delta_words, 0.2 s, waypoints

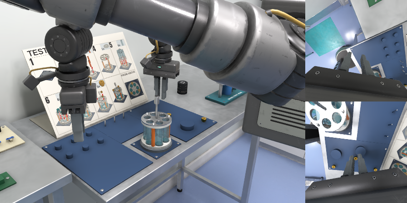R 32 399 930, 0 100 0, -92 0 40, 12. L -163 347 588, 0 100 0, -14 0 99, 29. Base. Camera 492, 0 42 91, 100 -1 0

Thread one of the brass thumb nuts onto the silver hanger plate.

R right 10 down 1 away 12 cw 4 open 7 L right 0 B500500500
